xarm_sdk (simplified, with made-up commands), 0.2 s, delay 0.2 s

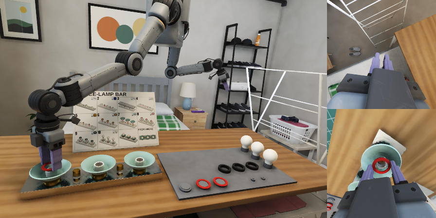R -179 -748 89, 0 0 -100, -97 26 0, 51. L 438 301 271, 48 13 -87, -4 -98 -17, 14. Base. Camera 292 -1194 446, -22 94 -26, 97 24 8
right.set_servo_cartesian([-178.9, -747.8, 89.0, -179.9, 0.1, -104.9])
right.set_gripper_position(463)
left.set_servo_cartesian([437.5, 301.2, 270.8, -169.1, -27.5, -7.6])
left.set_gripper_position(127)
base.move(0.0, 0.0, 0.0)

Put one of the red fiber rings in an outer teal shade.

right.set_servo_cartesian([-178.8, -747.8, 86.0, -180.0, 0.0, -104.9])
right.set_gripper_position(374)
left.set_servo_cartesian([437.6, 301.2, 270.9, -169.1, -27.5, -7.6])
base.move(-0.3, 0.0, 0.0)
